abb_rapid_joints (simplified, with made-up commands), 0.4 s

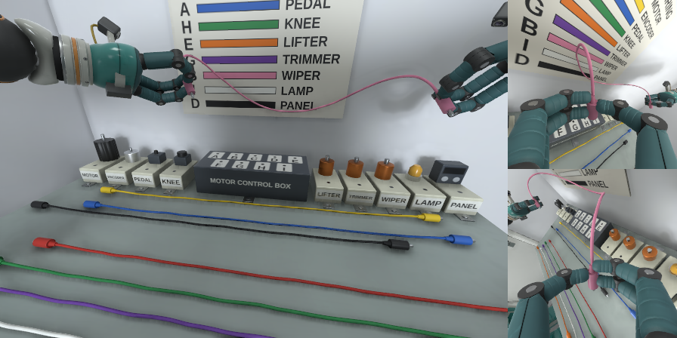R joints 85 99 -89 99 -24 44 -126, 492 -330 1024, 37 69 -62, 48 -72 -50, 6, tips 0 -13 129, 12 8 131, -12 12 131. L joints 71 59 -64 92 -34 11 -125, 624 55 1046, 53 -83 -18, -66 -54 52, 6, tips 0 13 129, 12 -9 130, -12 -11 130. Torso joints 476. Base. Head -7 25. Camera 200 -11 1062, 90 -11 -42, -12 -99 0
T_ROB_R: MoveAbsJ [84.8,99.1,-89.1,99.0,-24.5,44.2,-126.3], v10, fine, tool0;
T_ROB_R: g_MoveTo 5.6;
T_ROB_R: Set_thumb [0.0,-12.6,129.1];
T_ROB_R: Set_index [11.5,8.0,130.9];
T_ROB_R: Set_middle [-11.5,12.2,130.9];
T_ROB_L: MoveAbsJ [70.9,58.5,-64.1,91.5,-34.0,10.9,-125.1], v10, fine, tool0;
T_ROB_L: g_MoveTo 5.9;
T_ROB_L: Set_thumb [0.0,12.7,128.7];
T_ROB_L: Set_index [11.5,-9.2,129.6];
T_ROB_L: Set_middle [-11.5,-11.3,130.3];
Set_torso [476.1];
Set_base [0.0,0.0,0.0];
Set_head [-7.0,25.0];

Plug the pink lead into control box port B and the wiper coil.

T_ROB_R: MoveAbsJ [78.6,98.8,-95.4,114.9,-23.7,-7.8,-133.0], v200, fine, tool0;
T_ROB_R: g_MoveTo 0.0;
T_ROB_R: Set_thumb [0.0,4.3,117.2];
T_ROB_R: Set_index [11.5,-6.4,121.6];
T_ROB_R: Set_middle [-11.5,-2.2,122.5];
T_ROB_L: MoveAbsJ [86.7,48.1,-88.9,89.3,-29.6,-22.0,-125.7], v300, fine, tool0;
T_ROB_L: g_MoveTo 0.0;
T_ROB_L: Set_thumb [0.0,-2.6,117.9];
T_ROB_L: Set_index [11.5,3.4,122.0];
T_ROB_L: Set_middle [-11.5,3.4,121.9];
Set_head [-6.9,25.0];
